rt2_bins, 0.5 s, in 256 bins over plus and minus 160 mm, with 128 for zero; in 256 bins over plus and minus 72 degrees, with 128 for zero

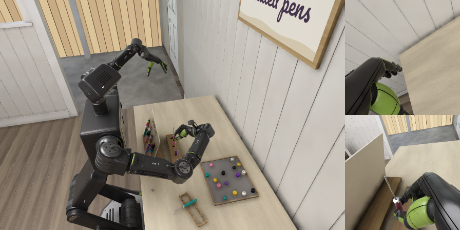R 367 58 110, -77 1 -64, 1 100 1, 1, tips 15 35 124, 16 56 126, 7 45 63, -10 43 56, -22 42 51. L 339 432 347, 0 0 -100, -99 -10 0, 96, tips 15 12 123, 21 -106 124, 4 -106 125, -13 -107 122, -28 -104 102. Base. Camera 205 -893 1035, 13 78 -62, 98 -20 -5

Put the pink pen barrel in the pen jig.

0 125 128 121 128 128 128 255 128 128 128 128 128 128 128 128 128 128 128 128 128 128 128 128 128 128 128 128 128 0 128 128 128 128 128 128 128 128 128 128 128 128 128 128 128 128 128 128
